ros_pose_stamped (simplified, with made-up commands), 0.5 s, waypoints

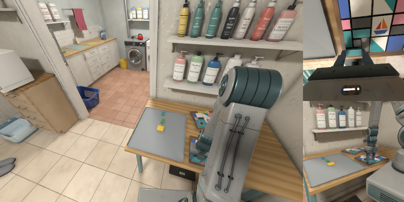R 348 -102 43, 1 0 -100, -23 -97 0, 49. Base. Camera 9 154 748, 78 4 -62, 5 -100 0
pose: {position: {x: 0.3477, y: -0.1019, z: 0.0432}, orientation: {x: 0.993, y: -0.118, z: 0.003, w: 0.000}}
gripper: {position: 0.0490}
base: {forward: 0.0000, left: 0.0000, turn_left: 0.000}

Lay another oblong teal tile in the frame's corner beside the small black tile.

pose: {position: {x: 0.3477, y: -0.1019, z: 0.0312}, orientation: {x: 0.993, y: -0.120, z: 0.003, w: -0.001}}
gripper: {position: 0.0441}
base: {forward: 0.0007, left: 0.0000, turn_left: 0.001}
